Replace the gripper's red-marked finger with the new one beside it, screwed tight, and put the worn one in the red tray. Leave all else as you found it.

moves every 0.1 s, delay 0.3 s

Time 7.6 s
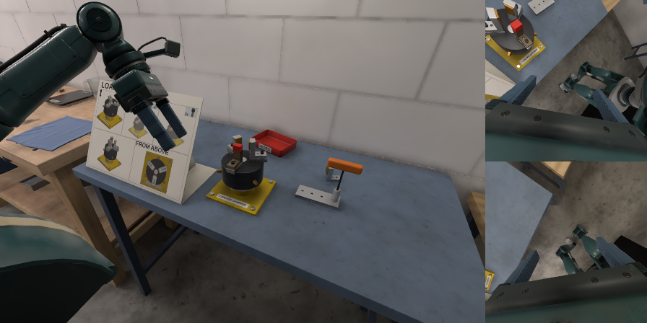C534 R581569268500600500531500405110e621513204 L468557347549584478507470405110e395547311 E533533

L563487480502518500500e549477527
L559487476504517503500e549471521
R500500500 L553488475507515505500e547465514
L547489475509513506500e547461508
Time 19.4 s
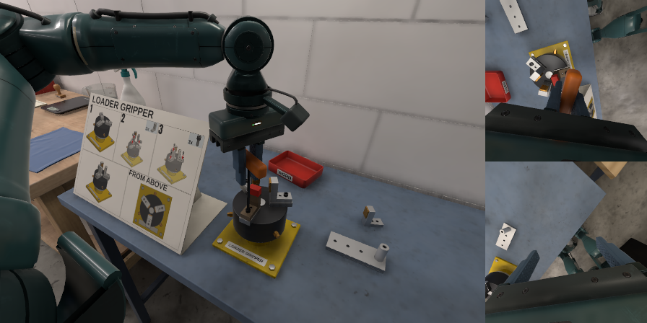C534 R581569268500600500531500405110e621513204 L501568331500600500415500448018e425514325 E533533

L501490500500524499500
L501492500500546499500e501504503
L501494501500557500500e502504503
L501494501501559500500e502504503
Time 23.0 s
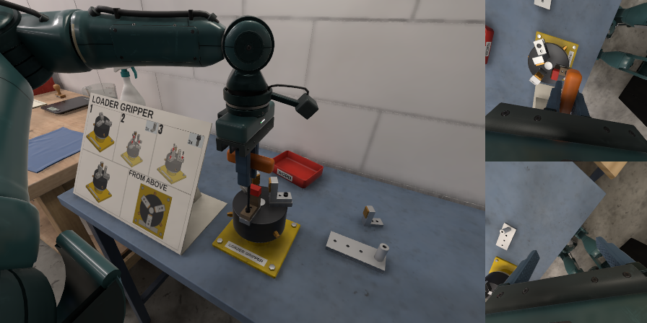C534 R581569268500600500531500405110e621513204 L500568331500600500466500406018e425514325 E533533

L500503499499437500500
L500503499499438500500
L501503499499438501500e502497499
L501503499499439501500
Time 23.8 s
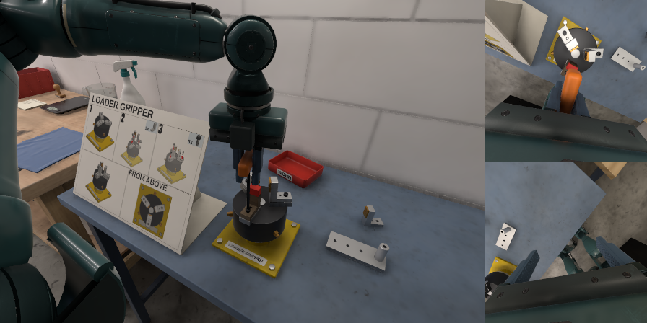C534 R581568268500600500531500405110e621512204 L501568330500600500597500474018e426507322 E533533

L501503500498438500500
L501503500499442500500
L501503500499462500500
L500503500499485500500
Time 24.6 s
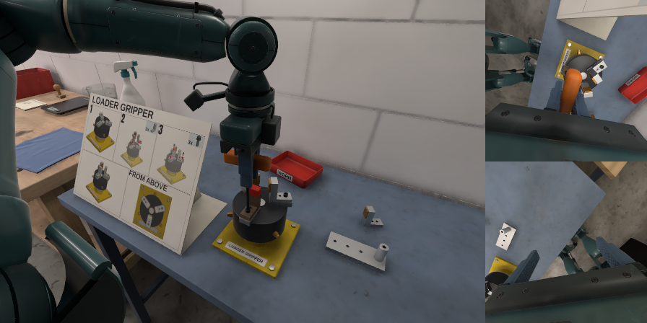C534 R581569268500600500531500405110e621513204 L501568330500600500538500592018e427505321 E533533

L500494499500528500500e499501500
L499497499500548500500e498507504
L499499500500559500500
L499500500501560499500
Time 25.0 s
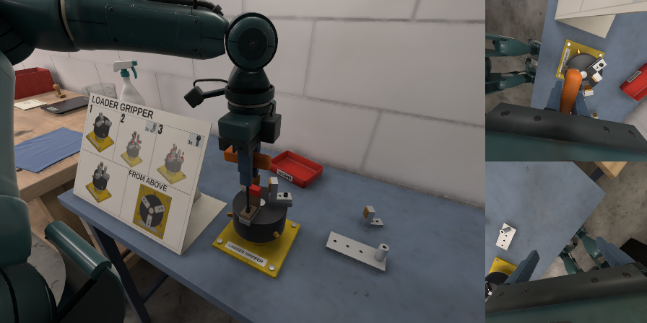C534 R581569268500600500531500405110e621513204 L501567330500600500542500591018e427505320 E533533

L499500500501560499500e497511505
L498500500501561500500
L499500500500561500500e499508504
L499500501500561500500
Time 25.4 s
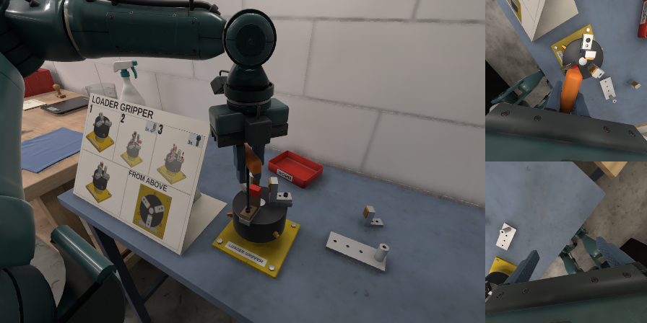C534 R581569268500600500531500405110e621513204 L501566330500600499593500535018e426509323 E533533

L499500501501561500500
L499500501501561499500e499509504
L500500501500560499500
L500500501501561500500e500507503
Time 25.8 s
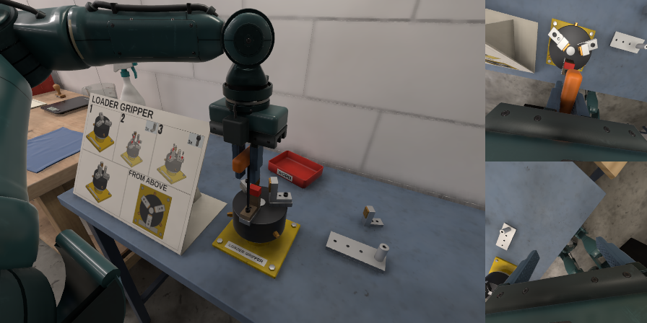C534 R581569268500600500531500405110e621513204 L500566330500600499581500441018e425513325 E533533

L500500501501561500500
L500500501501561500500e501506503
L500500502500560499500
L501500501501560499500
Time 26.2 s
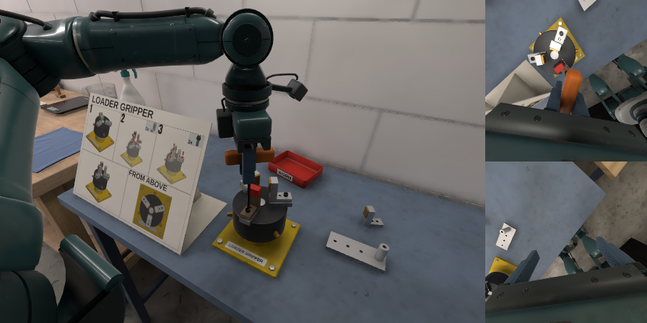C534 R581569268500600500531500405110e621512204 L500566330500600500506500400018e425517326 E533533

L501500501501561500500e502506503
L501500500501561500500
L501500500500561499500e502504502
L501500500500561499500
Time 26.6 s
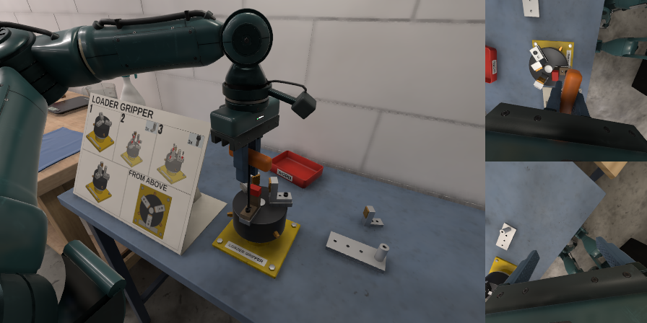C534 R581569268500600500531500405110e621512204 L501566331500600500428500431018e425520328 E533533

L501500500501561499500
L501500500501561500500e502506503
L501500500501561500500
L501501499501557500500
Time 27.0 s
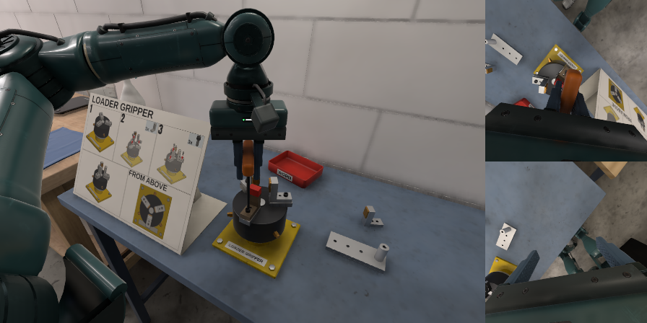C534 R581569268500600500531500405110e621512204 L501566331500600499400500501018e426523329 E533533

L501505499500536499500
L500508500500510500500
L499506500499478500500e498497498
L499502501499453500500e497493497
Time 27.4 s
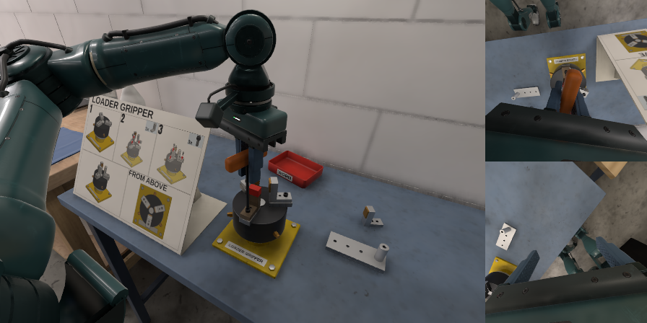C534 R581569268500600500531500405110e621513204 L501567331500600500442500581018e427526331 E533533

L499502501499441501500
L499502500499438501500
L499502500499437501500e498494497
L499502500499437500500
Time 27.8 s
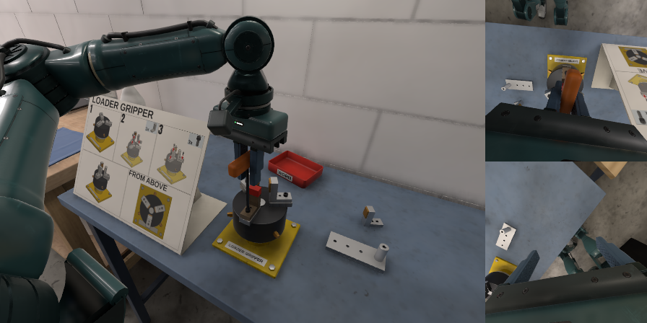C534 R581569268500600500531500405110e621513204 L501568331500600499415501553018e426526330 E533533

L499502499499437501500e498493497
L499502499499438501500
L499502499499438501500e498493497
L499502499499437500500
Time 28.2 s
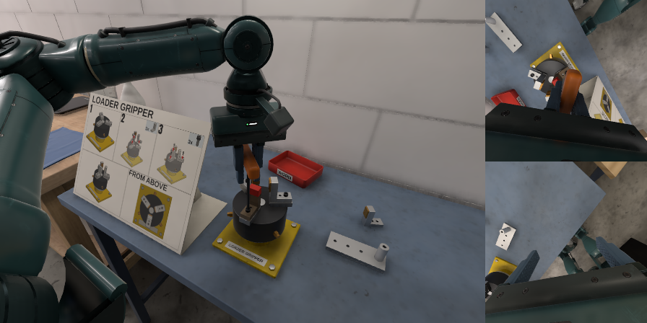C534 R581569268500600500531500405110e621513204 L501568331500600499402500478018e426523329 E533533

L500502498499438500500e498492496
L500502498499438500500
L500502499499437501500
L501502499499437500500e500491496
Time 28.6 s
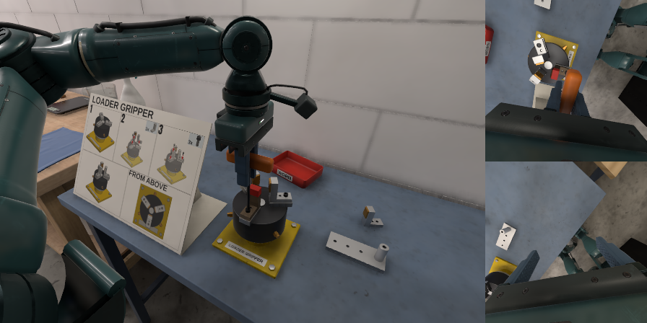C534 R581569268500600500531500405110e621513204 L500568331500600500465500406018e425521328 E533533

L501502499499437500500
L501502499499438500500
L501502499499438500500e501492496
L501502499499437500500
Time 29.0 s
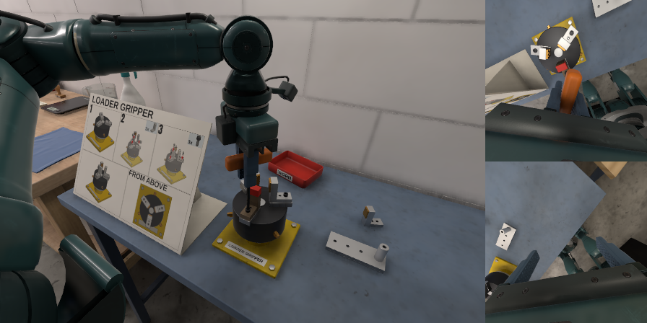C534 R581569268500600500531500405110e621513204 L500568330500600500551500414018e425517327 E533533

L501502499499437500500e502491496
L501502500499437500500
L501502500498437501500e503488495
L501502500498437501500
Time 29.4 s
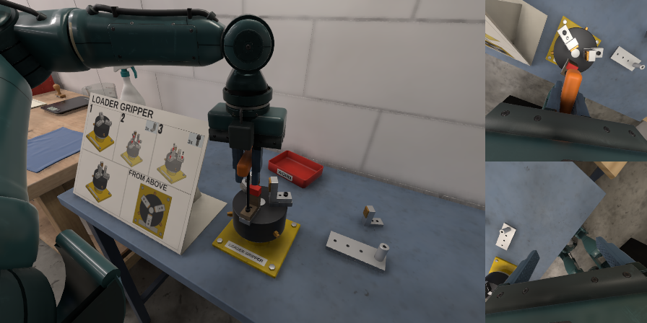C534 R581568268500600500531500405110e621512204 L501568330500600500599500485018e425513325 E533533

L501502500499438501500
L501502500499442500500e502489494
L500502500499462500500
hold
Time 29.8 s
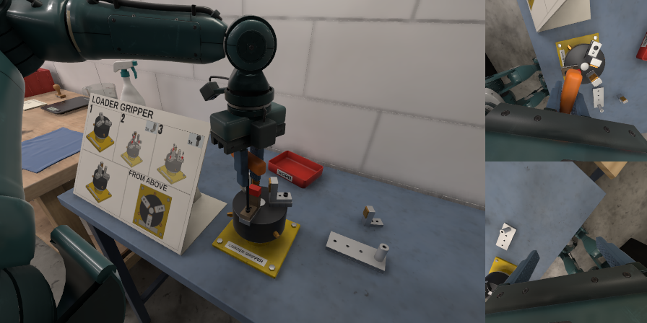C534 R581569268500600500531500405110e621513204 L501568330500600500574500567018e426509323 E533533

L500502500
hold
hold
L500498500500502500500
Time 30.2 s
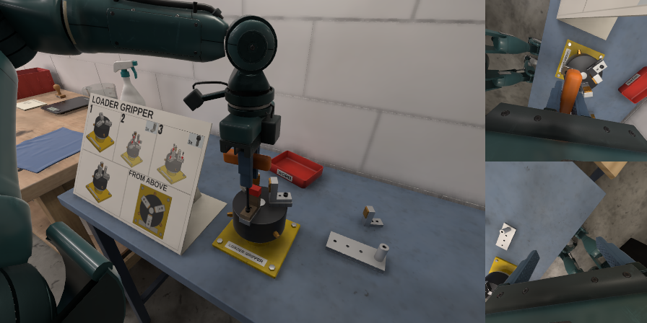C534 R581569268500600500531500405110e621513204 L501568330500600500538500592018e427506321 E533533

L500494500500508500500
L499493499500527500500
L499497499500547500500
L498500499501559499500e498510505
L498500500501561499500
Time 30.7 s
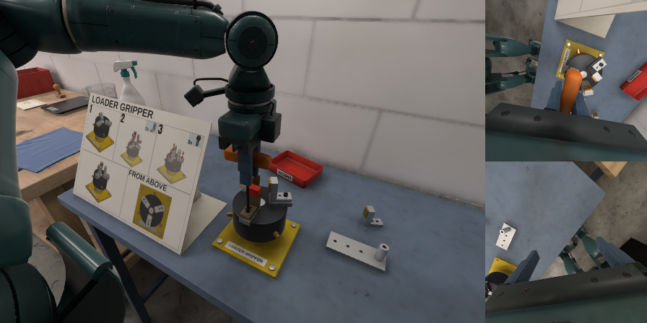C534 R581569268500600500531500405110e621513204 L501566330500600499547500589018e427506321 E533533

L499499500501560500500
L499500500500560500500e500510505
L499500501500561500500
L498500501500561499500e498508503
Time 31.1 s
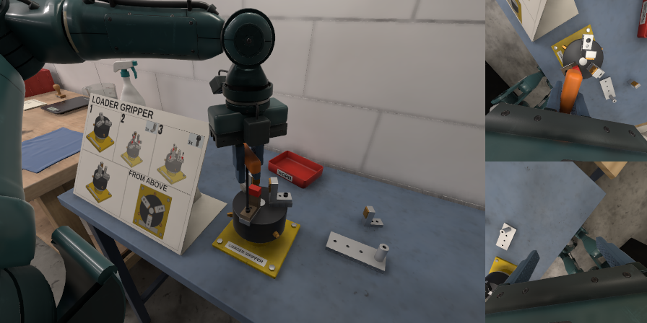C534 R581569268500600500531500405110e621513204 L501566330500600500594500535018e425510323 E533533

L499500501501561499500
L499500501501560499500
L499500501501561500500e500508504
L500500502501561500500
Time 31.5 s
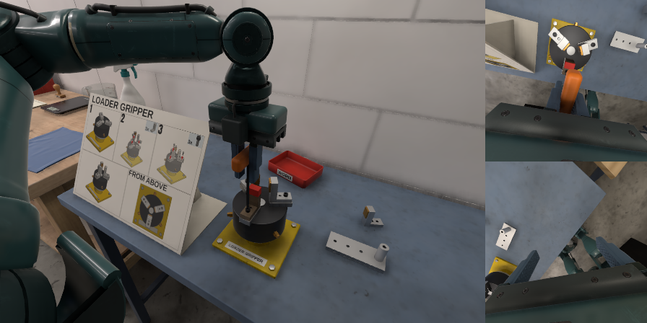C534 R581569268500600500531500405110e621513204 L500566330500600499587499451018e425514325 E533533

L500500501501561500500
L500501501501561500500e501507503
L501500502501561499500
L501499501500561499500e502505502
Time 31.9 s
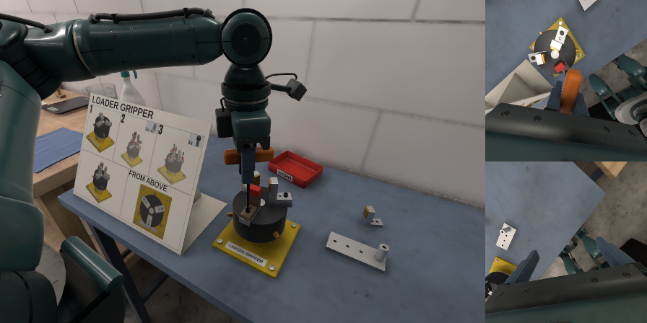C534 R581569268500600500531500405110e621513204 L500566331500600499507499400018e425518327 E533533

L501500501500561500500
L502500501501561500500
L502500501501561499500e502505503
L502500500501561499500
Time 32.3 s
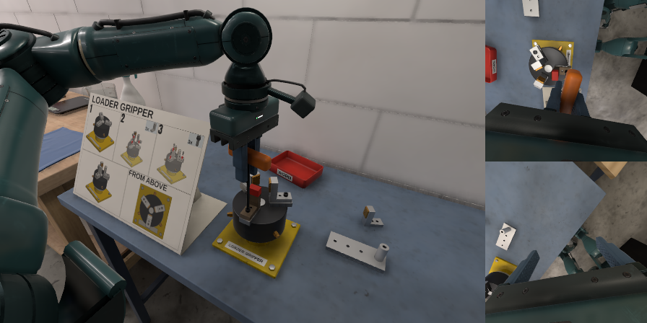C534 R581569268500600500531500405110e621512204 L500566331500600499428499431018e425521328 E533533

L501500499501561499500
L501500499501561500500e501505502
L501500500500561500500
L501501499500557500500
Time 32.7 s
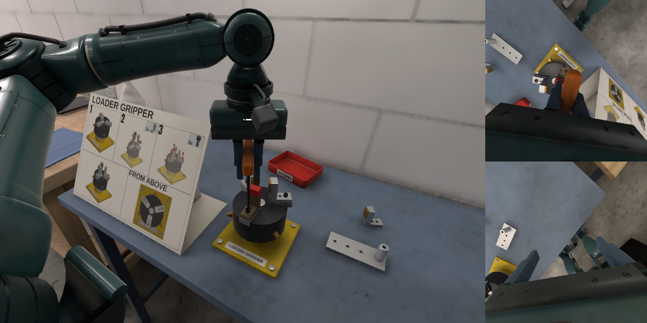C534 R581569268500600500531500405110e621513204 L501566331500600500400500502018e426524330 E533533

L501505499500536500500
L500508500500510500500
L500506500500478500500e497499499
L499502501500453500500e497494497
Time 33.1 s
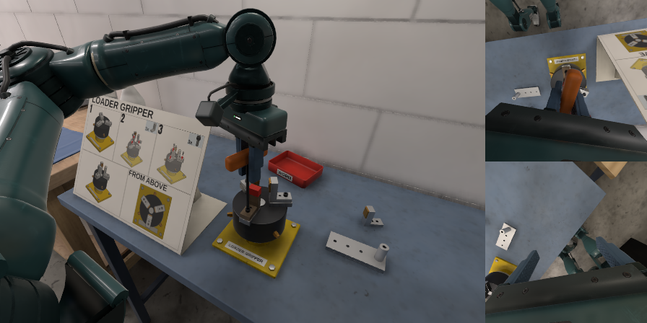C534 R581569268500600500531500405110e621513204 L501566331500600499442500581018e427526331 E533533

L499502501500440500500
L499502501499438500500e497494497
L498502501499438501500
L498502500499438501500
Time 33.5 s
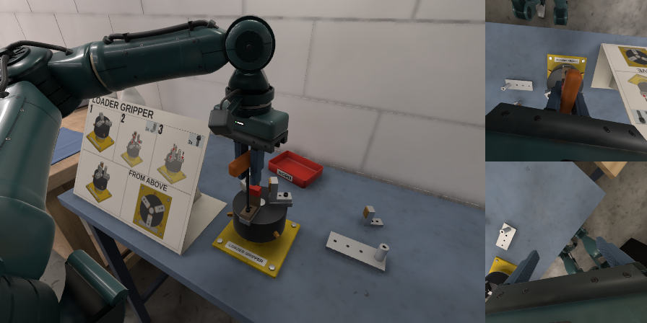C534 R581569268500600500531500405110e621512204 L501568331500600500415500553018e427526331 E533533

L498502500499438501500e497494497
L498502499499438501500
L499502499500438501500
L499502499500438501500e498493497
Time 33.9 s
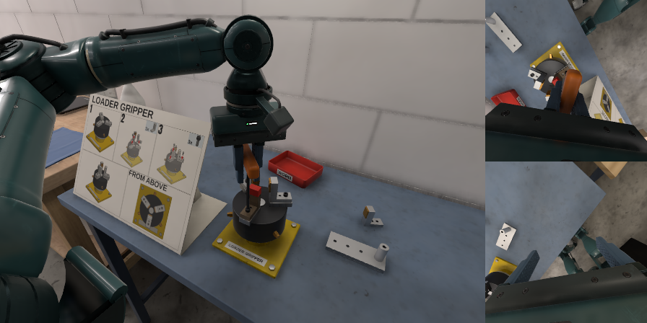C534 R581569268500600500531500405110e621513204 L501568331500600499405500468018e426524330 E533533

L499502499499438500500
L499502499499437500500e498492496
L500502498499437501500
L500502498499438501500
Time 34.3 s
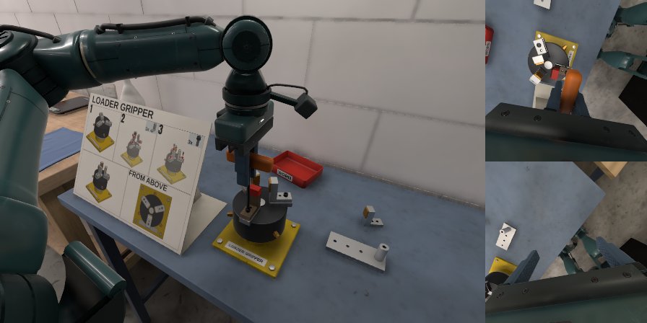C534 R581569268500600500531500405110e621513204 L500568331500600500465500406018e425521328 E533533

L500502498499438501500e500492496
L501502499499438500500
L501502499499438501500
L501502499499437501500e501490496
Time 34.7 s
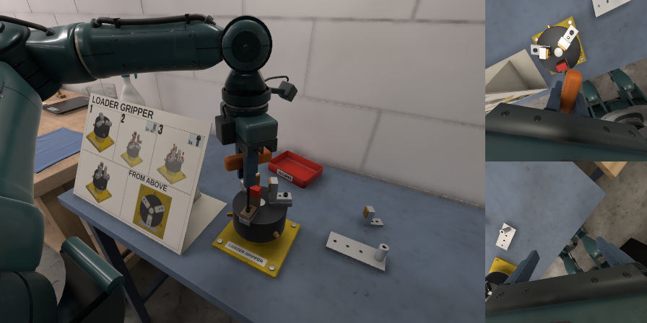C534 R581569268500600500531500405110e621513204 L500568330500600500551500414018e425518327 E533533

L501502500499437500500
L501502500499437500500
L501502500499438501500e502489496
L501502501499438501500
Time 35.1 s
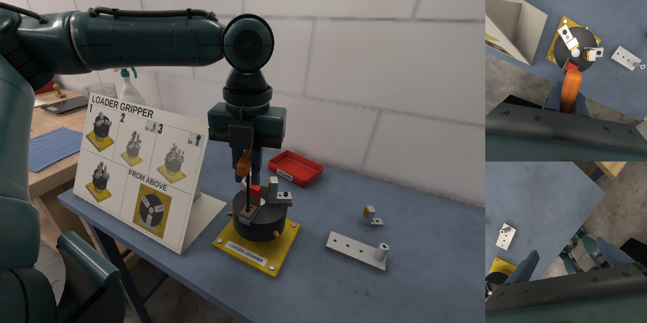C534 R581568268500600500531500405110e621512204 L501567330500600499599500485018e425515325 E533533

L501502501499437501500e503488494
L501502501499442501500
L500502501500462501500
L500502500500484500500
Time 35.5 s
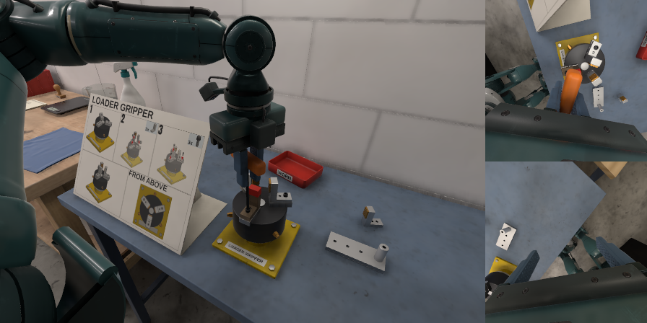C534 R581569268500600500531500405110e621513204 L501568330500600499574500567018e426511324 E533533

hold
hold
L500498500499503500500
L500494500500509500500
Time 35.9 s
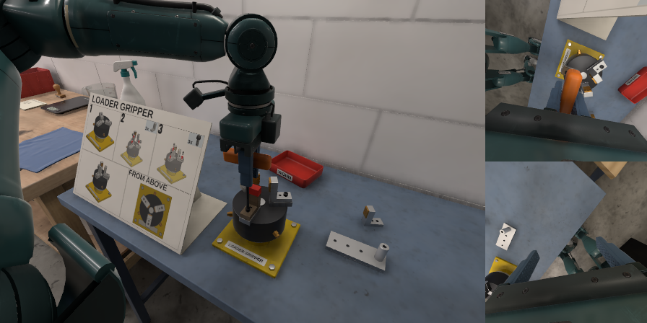C534 R581568268500600500531500405110e621512204 L501567330500600500538500592018e426508322 E533533

L499493499500528500500
L499496499500548500500e499505503
L498500500501558500500e498507504
L499501500501560499500
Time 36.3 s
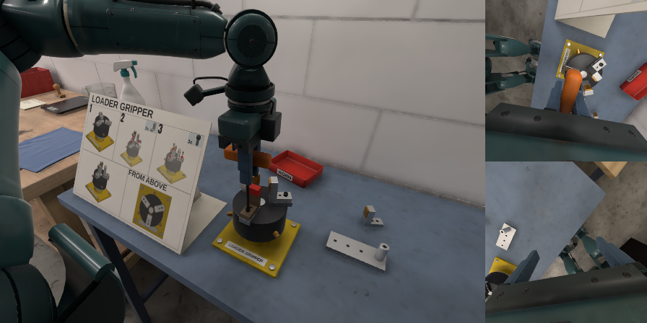C534 R581568268500600500531500405110e621512204 L501566330500600500547500588018e426508322 E533533

L498500499500561500500
L498500500500560500500e499509504
L499500501501560499500
L499500501501561499500
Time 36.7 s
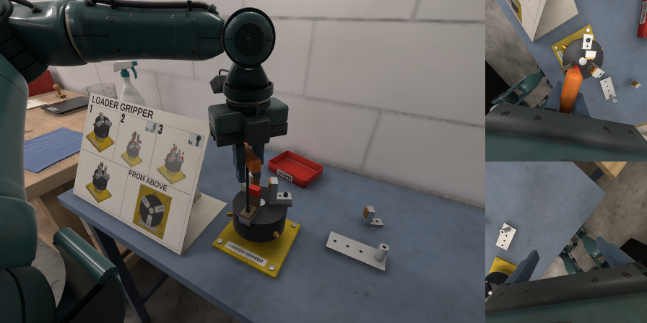C534 R581569268500600500531500405110e621513204 L501566330500600499597500525018e425511324 E533533

L498500501501561500500e499507503
L499500501501560500500
L500500501500561500500
L500500502500561500500e501508504
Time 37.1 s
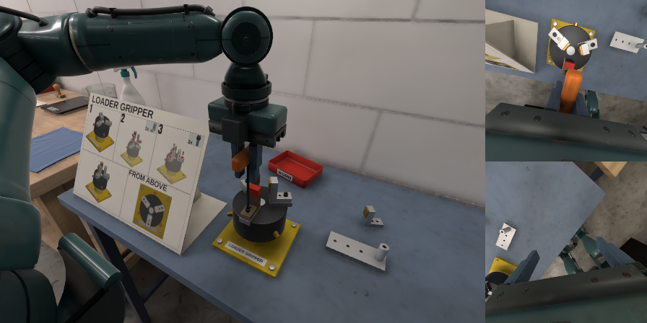C534 R581569268500600500531500405110e621513204 L500566330500600499581500442018e425516326 E533533

L500500502501561499500
L500500501501561499500e500505502
L500500501501562500500
L501500502501560500500
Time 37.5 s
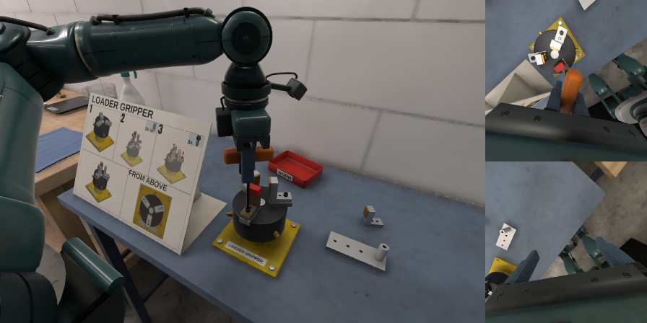C534 R581569268500600500531500405110e621513204 L500566331500600499507499400018e425519327 E533533

L502500501501561500500e503505503
L502500501500561499500
L502500500500561499500
L502500500501560499500e502507503
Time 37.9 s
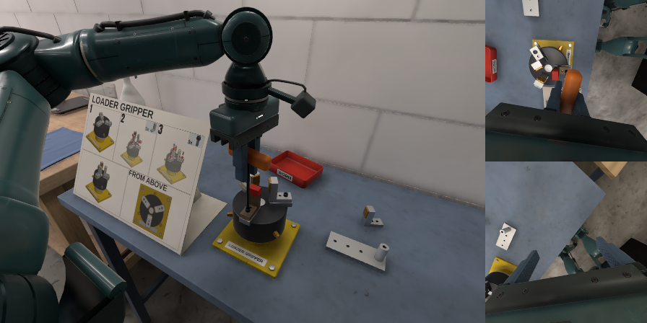C534 R581569268500600500531500405110e621513204 L500566331500600500435500424018e426522329 E533533

L501500500501561500500
L501499500501561500500e503504502
L502500499500561499500
L502500499500557499500
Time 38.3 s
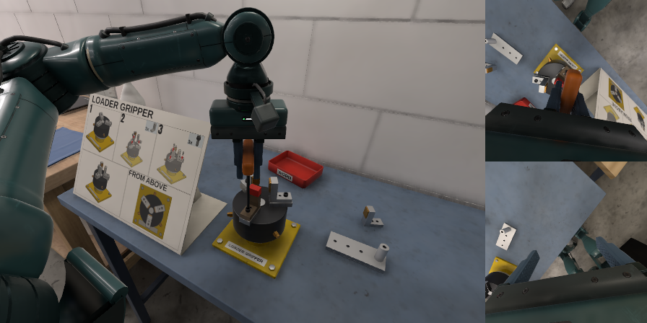C534 R581569268500600500531500405110e621513204 L501566331500600500401500512018e427525330 E533533

L500505499500536500500e501505502
L500508500500510500500e499501500
L500506500500478500500e497499499
L499503501500453500500e498496498
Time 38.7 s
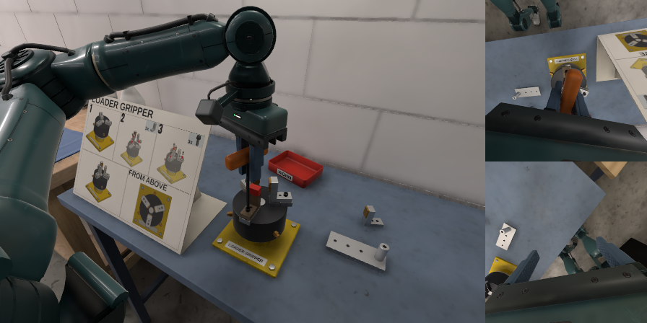C534 R581568268500600500531500405110e621512204 L502566331500600499442501581018e428527331 E533533

L499502501500441501500
L498502501499438501500
L498502501499438500500e498495497
L498502500499437500500
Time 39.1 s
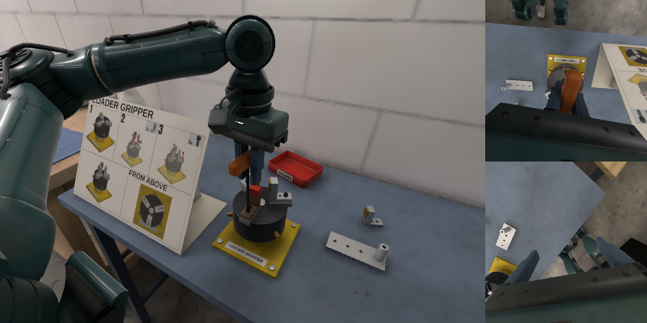C534 R581569268500600500531500405110e621513204 L501568331500600499415500553018e427527331 E533533

L498502499500438501500e497493497
L499502499499438501500
L499502499499437501500e498493497
L499502499499437500500
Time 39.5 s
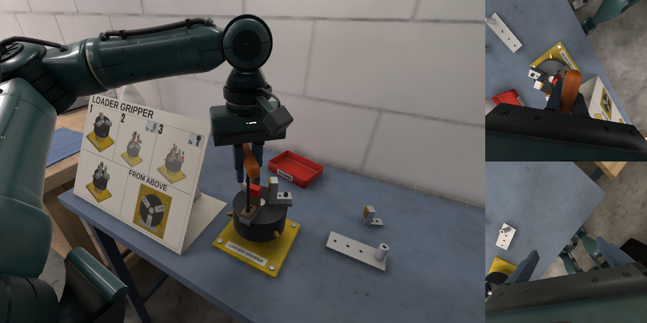C534 R581569268500600500531500405110e621513204 L501568331500600499405500468018e426525330 E533533

L499502499499438500500
L499502499499438500500e498492496
L500502498499437501500
L500502498499437501500
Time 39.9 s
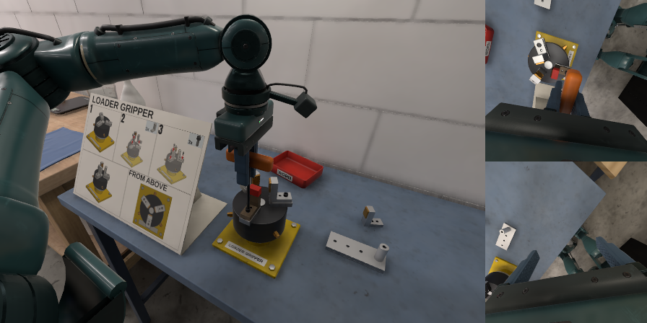C534 R581569268500600500531500405110e621513204 L500568331500600500465500406018e425522329 E533533

L500502498499438501500e500493497
L500502499499438500500
L501502499499437501500e501490496
L501502499499438501500
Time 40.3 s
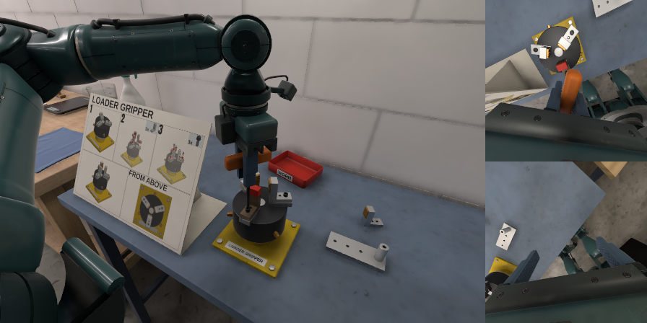C534 R581569268500600500531500405110e621513204 L500568330500600500541500409018e425519327 E533533

L501502500499438501500
L501502500499437501500e501491496
L501502500499437501500
L501502500500438501500
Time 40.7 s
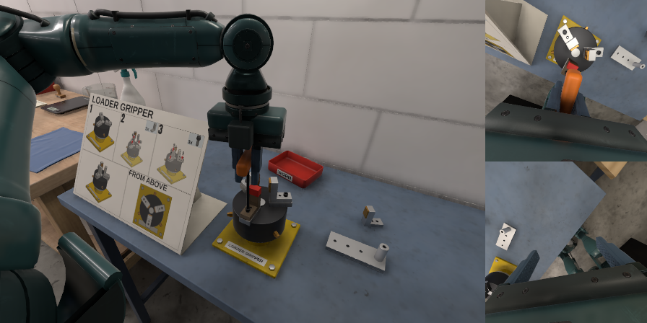C534 R581569268500600500531500405110e621513204 L500567330500600500599500484018e425515326 E533533

L501502501499438501500e502489495
L501502501499441501500
L500502501499462501500
L500502500500485500500
